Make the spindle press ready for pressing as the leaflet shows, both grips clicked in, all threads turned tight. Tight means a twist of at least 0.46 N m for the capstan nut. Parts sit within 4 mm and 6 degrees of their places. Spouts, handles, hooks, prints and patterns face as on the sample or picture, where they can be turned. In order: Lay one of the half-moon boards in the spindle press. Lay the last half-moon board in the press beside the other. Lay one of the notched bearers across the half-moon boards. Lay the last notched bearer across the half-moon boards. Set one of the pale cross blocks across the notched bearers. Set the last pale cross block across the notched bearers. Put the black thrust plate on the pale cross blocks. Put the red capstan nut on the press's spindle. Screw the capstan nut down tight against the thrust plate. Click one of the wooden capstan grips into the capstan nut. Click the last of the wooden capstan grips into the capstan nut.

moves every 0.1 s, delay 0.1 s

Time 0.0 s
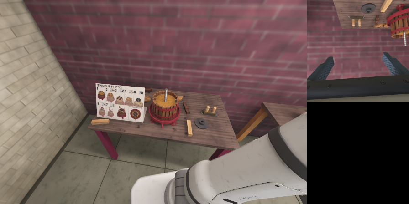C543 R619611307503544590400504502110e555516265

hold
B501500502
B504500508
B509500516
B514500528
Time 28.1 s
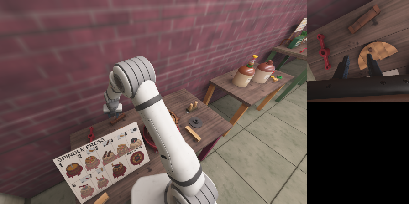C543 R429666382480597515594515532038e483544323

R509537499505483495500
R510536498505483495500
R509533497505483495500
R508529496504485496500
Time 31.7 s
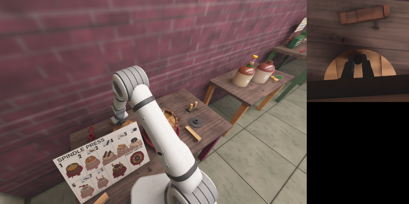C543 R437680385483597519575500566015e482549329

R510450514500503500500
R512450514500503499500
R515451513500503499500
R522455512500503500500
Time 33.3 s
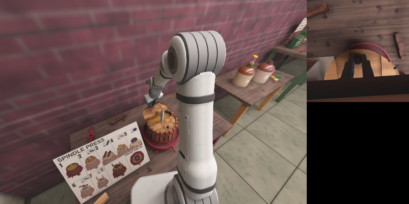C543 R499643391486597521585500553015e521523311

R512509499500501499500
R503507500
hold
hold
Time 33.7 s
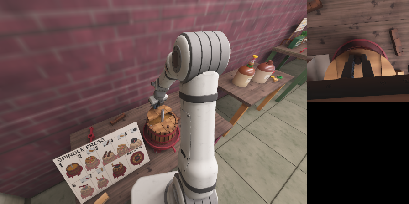C543 R502646390487597521585500552015e522523312

hold
hold
R502501497
R504503493
R505503491
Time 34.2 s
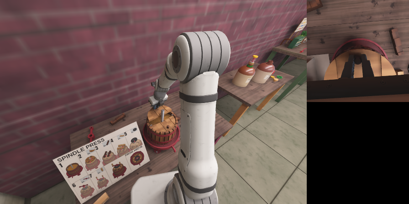C543 R503647389487597521585500552015e522523312

R505503492
R503505495
R501506498
R500508500
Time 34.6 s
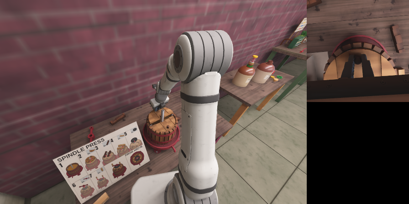C543 R504648387487597521585500552015e523523312

R500510500
R500511500
R500512500
R500512500
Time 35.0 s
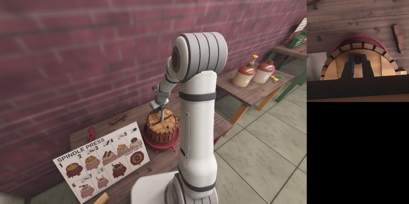C543 R504654387487597521585500552015e522525315

R500511500
R500508500
R500506499
hold
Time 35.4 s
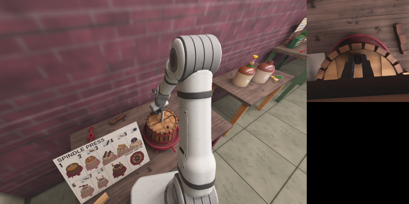C543 R504657387487597521585500552015e522527318

hold
hold
R501501500500500500510
R501501500500500500508
hold
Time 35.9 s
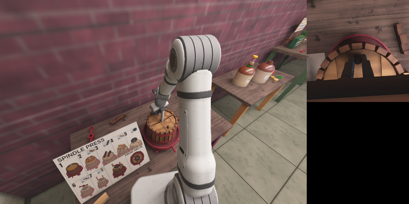C543 R504657387487597521585500552015e522527318

hold
hold
hold
hold
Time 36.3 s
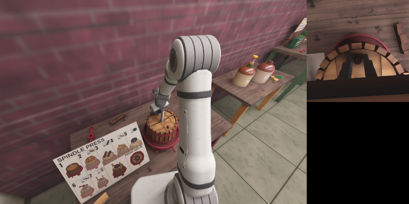C543 R504658387487597521585500552023e522527318

hold
R500493500
R499485500
R498476502500501500500
R494474506499504501500
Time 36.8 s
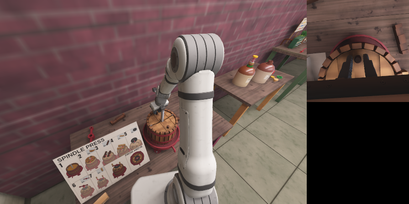C543 R504650388487597521586500551023e522525314

R485490515497509503500
R475510525496514505500
R470522530495516506500
R469523530495517506500
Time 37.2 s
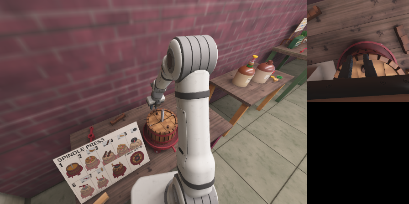C543 R493654398485597518594509532023e518529321

R469522527495517505500
R467522526494517505500
R466523524493517505500
R465522520493517505500
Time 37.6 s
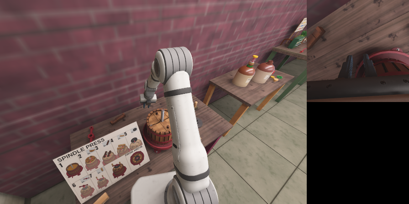C543 R481663408483598514598516510023e510541335

R464522517493517505500
R463522515492516504532
R463522513491516503500
R463522510491516502500
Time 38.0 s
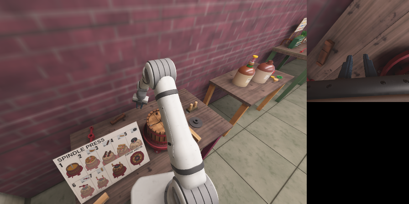C543 R465673414481598506596520483030e502554344

R463521507491516501500
R462521504490516501500
R462521502490516500500
R462520500490515500500
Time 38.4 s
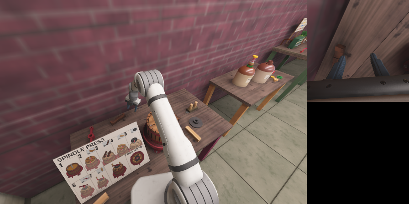C543 R450682416481598496589516458055e492569350

R462519498490515499500
R463519496489515498500
R465518496490514497500
R470515497492512498500
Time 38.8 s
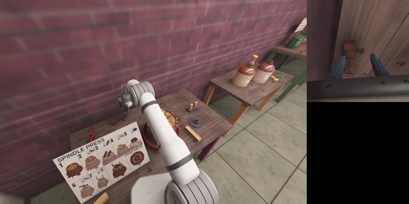C543 R434690415483597485578504438055e483587352

R479510497494508499500
R488506498496505499500
R494503499
hold
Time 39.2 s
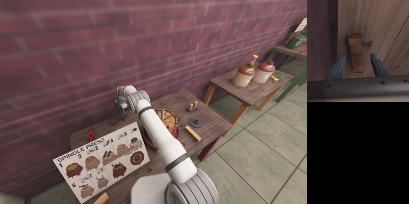C543 R428693414483597481573499431055e480596353

hold
hold
R499504501
R499510500
R498517499
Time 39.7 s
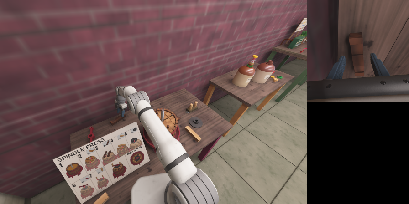C543 R427695414483597481573499431055e479598353

R498520498
R498518498
R498512499
R499506499
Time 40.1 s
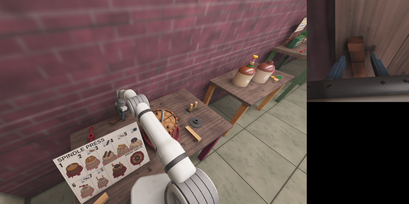C543 R426702414483597481573499431055e479603353

hold
hold
R501500500500501500460
R501500500500501500460
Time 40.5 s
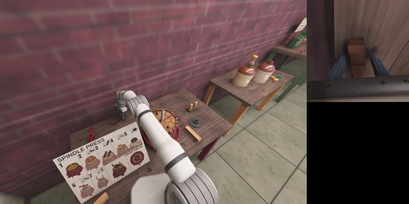C543 R426703414483597481572499431055e479604354

R500499500500500500460
R500499500500500500460
R500500500500500500460
hold
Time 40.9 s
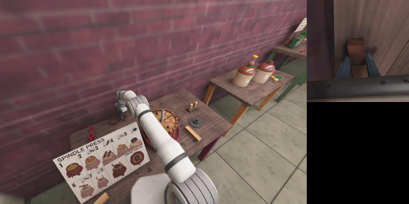C543 R426703414483597481572499431030e479604354

hold
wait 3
R500494500
R501486499
R502472497501502499500
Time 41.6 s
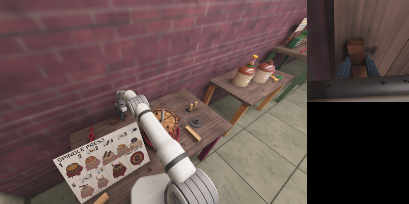C543 R427700413483597481572499431030e479601353

R505462493501506499500
R508457488500512500500
R512457483500516500500
R514456481500518499500
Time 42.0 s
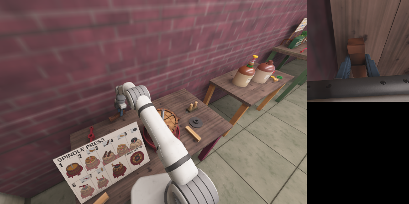C543 R430682408481597486558499418030e482579349

R514456480500519499500
R514457480500519499500
R514457481500518499500
R514457481500518500500
